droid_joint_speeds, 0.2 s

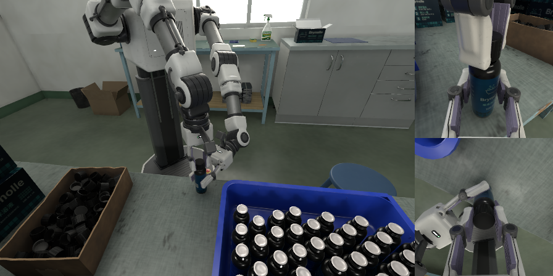R joints 113 -6 74 3 -39 -164, 651 -199 118, 0 0 -100, -22 -98 0, 29. L joints 71 -22 31 109 -57 36, 652 -205 57, 24 -96 -14, -97 -24 0, 34. Torso joints 682. Camera 1009 -414 489, -68 47 -56, 59 81 -4

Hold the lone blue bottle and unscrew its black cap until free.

[0.00, 0.00, 0.01, 0.00, 0.00, -0.04, 0.55, 0.00, 0.00, 0.00, 0.00, 0.00, 0.00, 1.00, 0.000]
